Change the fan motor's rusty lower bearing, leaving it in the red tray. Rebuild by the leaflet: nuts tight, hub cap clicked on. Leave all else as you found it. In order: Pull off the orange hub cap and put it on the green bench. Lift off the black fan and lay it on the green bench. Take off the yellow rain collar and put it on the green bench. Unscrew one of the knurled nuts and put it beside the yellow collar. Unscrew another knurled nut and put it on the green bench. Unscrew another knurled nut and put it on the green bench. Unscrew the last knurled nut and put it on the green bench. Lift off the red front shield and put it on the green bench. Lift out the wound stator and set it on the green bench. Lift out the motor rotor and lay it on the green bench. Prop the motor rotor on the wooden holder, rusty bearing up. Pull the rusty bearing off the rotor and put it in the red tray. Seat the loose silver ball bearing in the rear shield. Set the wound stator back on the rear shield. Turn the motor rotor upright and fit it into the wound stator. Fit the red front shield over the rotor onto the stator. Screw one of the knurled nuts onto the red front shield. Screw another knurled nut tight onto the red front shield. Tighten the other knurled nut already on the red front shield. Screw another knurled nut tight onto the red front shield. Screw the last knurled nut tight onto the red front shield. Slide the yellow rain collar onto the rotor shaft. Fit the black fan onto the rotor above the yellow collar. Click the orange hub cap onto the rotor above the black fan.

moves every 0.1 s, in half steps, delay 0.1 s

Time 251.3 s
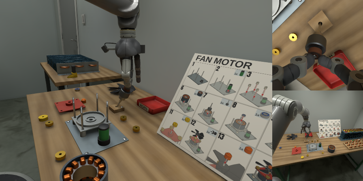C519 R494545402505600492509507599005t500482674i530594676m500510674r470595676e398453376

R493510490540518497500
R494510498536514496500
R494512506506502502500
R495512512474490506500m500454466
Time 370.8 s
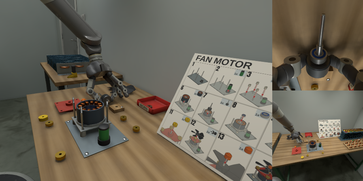C519 R467569417527593474582492557034t500470674i530595676m500528677r470594676e380441403

hold
hold
R500498500500500500500
hold
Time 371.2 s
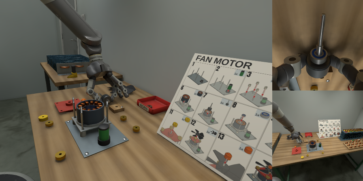C519 R467569417527593475582492557034t500470674i530595676m500528677r470594676e380441402

hold
hold
R500500500t500528489m500455478
Rt500511497m500481495
Rt500499500m500500501
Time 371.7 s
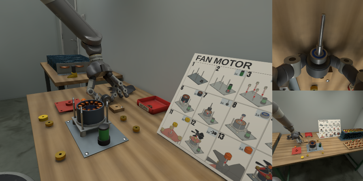C519 R467569417527593475582492557035t500470674i530595676m500528677r470594676e380441402

Rt500498500m500501500
Rt500497500m500502499
Rt500495500m500502499
Rt500490501i500514493m500506499r500514493
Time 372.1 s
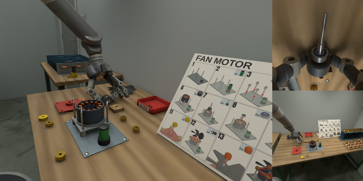C519 R467569417527593475582492557041t500468674i530595676m500533678r470594676e380441402

Rt500489501i500520489m500507499r500520489
Rt500488501i500523485m500505500r500520488
Rt500490501r500517488
Rt500491502i500511491r500512491
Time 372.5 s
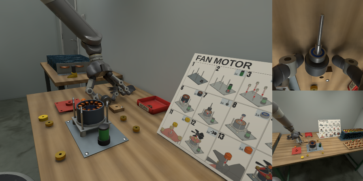C519 R467569417527593475582492557055t500460675i530615665m500538677r470613666e380441402

Ri500507494r500508493
Ri500505496r500504496
Rt500496501r500502498
Rt500498501r500502499
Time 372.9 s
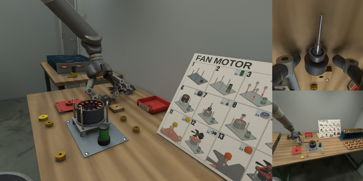C519 R467569417527593475582492557060t500455676i530624657m500539678r470623658e380441402

R498504498498500498500
R496502500485504485500t500499500e490502525
R496500502470506472500t500499500e485510551
R496500506462506464500e487524571
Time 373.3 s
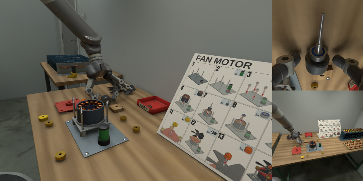C519 R467569417533588467582491556060t500455676i530624657m500539678r470625657e378442408

R499504508455506463500t500502500
R498506506453506463500t500504499
R499504508464504474500
R500500504483500487500t500504499
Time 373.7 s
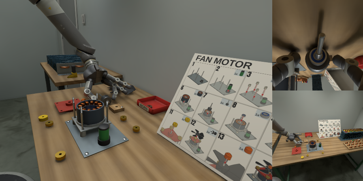C519 R467569418550561439582488556058t500457676i530624657m500539678r470625657e375452427

Rt500502500
R500500500
hold
hold
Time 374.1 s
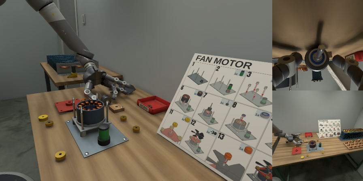C519 R467569417552559438582487556056t500459676i530624657m500539678r470625657e375453428

hold
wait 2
Rt500504500m500496500
Rt500505500
Rm500496500
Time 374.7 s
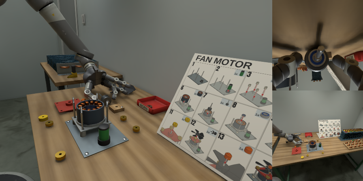C519 R467569417552559438581487557053t500461676i530624657m500537678r470625657e375453428

Rt500505500m500496500
Rt500505500m500496500
Rt500505500m500496500
Rt500499500m500496500
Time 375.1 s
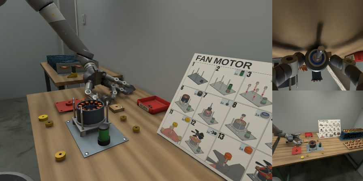C519 R467569417552559438582487556043t500466676i530624657m500532678r470625657e375453428

Rm500496500
Rm500496500
Rm500500501
Rt500515496i500497503m500481494r500498502
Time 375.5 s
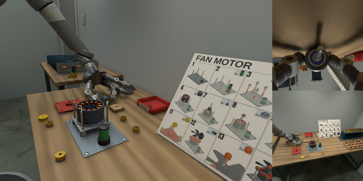C519 R467569417552559438581487557042t500464676i530624657m500529678r470625657e375453428

Rt500529490i500493506m500461482r500495504
Rt500539483i500493506m500447469r500491507
Ri500492506m500449470r500492507
Rt500538484i500492506m500448470r500492506
Ri500492506r500492506
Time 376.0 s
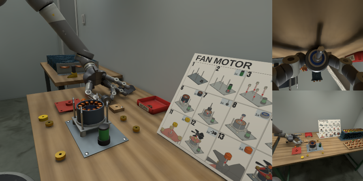C519 R467569417552559438581487557036t500468675i530615665m500527677r470615665e375453428

Ri500492505r500492505
R500494500i500492505r500492505
R500478500i500492505r500492505
R502460498504502504500i500492505r500492504
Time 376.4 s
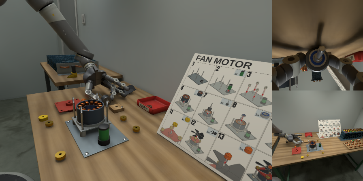C519 R467568417552559438581487557036t500468675i530607670m500527677r470607671e374452428

R510458493525514514500i500492504r500494503
R521466491546524523500
R529474488556526524500r500495502
R527480488558526524500i500496501
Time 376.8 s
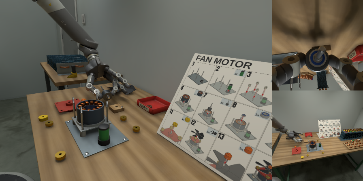C519 R470561416534581452590486540036t500468675i530597675m500527677r470599674e378444411

R523484488560526522500
R523486486561526520500e535490393
R523486486561524518500
R521488487559522514500
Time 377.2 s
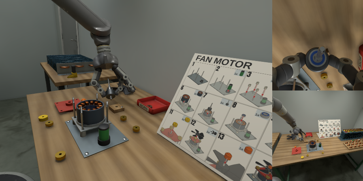C519 R474559414516597483597488518036t500468675i530594676m500527677r470596676e386442390

R521492487559522512500
R521494487561522508500
R523494484561520506500
R521494485560520504500
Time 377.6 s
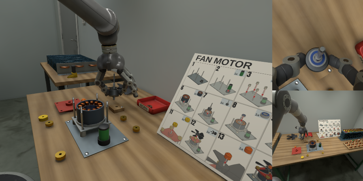C519 R479558413508596525600492498036t500468675i530594676m500527677r470596676e390444369

R525496486560520502500
R519498487546514501500
R510498493522506499500
R500498502508502499500
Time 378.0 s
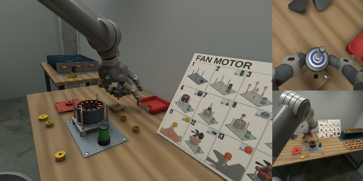C519 R483557410511582557599497484036t500468675i530594676m500527677r470596676e393450352

hold
R500498496
R499500488
R494506470
